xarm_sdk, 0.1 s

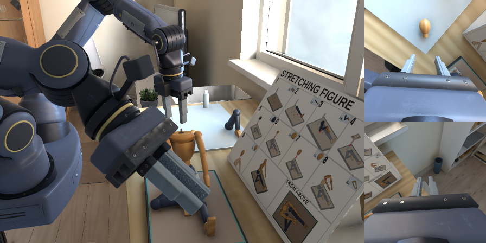R 393 -568 229, 65 -45 -61, -58 -82 -1, 17. L 467 -18 120, 7 5 -100, 57 -82 0, 52. Base. Camera 317 -891 462, 18 91 -38, 98 -20 -2
right.set_servo_cartesian([392.9, -567.8, 228.6, -179.5, -52.1, -35.7])
right.set_gripper_position(131)
left.set_servo_cartesian([466.8, -18.0, 120.4, 180.0, -5.0, 34.6])
left.set_gripper_position(399)
base.move(0.0, 0.0, 0.0)

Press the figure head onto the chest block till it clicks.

right.set_servo_cartesian([392.8, -567.9, 228.6, -179.5, -52.1, -35.6])
left.set_servo_cartesian([490.5, 1.8, 110.1, 180.1, 2.5, 40.5])
base.move(0.0, 0.1, 0.0)
